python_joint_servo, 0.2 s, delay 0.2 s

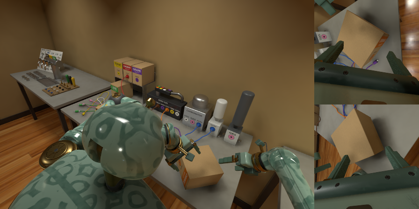R joints 78 50 -52 95 128 -92 36, 572 -187 167, 13 64 -76, 55 -69 -48, 90. L joints 113 20 -90 123 94 -91 14, 461 -31 187, 45 -32 -83, -73 40 -55, 109. Torso joints 221. Base. Camera 6 -177 732, 70 49 -51, 60 -80 4
right.servo_j([1.366, 0.867, -0.912, 1.661, 2.236, -1.610, 0.625])
right.gripper.move(0.090)
left.servo_j([1.966, 0.354, -1.569, 2.151, 1.642, -1.589, 0.252])
left.gripper.move(0.109)
torso.move(0.221)
base.move(0.000, 0.000, 0.000)

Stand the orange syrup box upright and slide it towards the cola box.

right.servo_j([1.245, 0.848, -0.789, 1.548, 2.493, -1.712, 0.134])
right.gripper.move(0.108)
left.servo_j([1.806, 0.386, -1.580, 2.174, 1.364, -1.485, 0.041])
